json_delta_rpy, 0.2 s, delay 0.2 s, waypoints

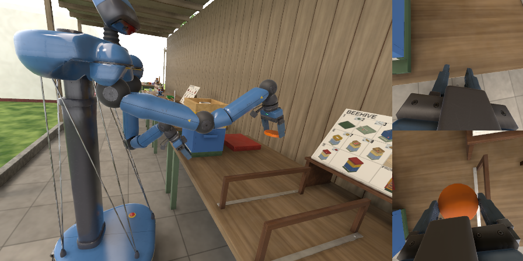R 796 -168 999, 41 10 -91, 23 -97 0, 86. L 420 24 780, 64 -8 -77, -13 -99 0, 36. Base. Camera 244 -929 1227, 20 94 -29, 98 -18 9

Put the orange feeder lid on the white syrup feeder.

{"right": {"position": {"x": -3.1, "y": 113.1, "z": 43.4}, "rotation": {"roll": 0.1, "pitch": -0.1, "yaw": 13.6}, "grip": 0.81}, "left": {"position": {"x": -0.8, "y": -0.5, "z": 0.7}, "rotation": {"roll": -0.1, "pitch": 0.0, "yaw": 0.1}}, "base": {"forward": 0.0, "left": -0.5, "turn_left": 0.0}}
